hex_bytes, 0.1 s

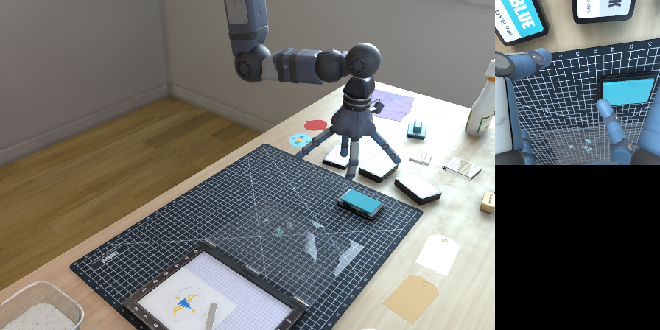R 240 573 868, 0 100 -1, -6 -1 -100, 79, tips 0 -48 146, 114 0 129, 0 47 146, -114 0 129. Base. Camera 634, 0 56 83, 100 -1 0

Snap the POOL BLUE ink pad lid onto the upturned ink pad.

81C7558077F9802658788800800800800800800800800800800800800800800800
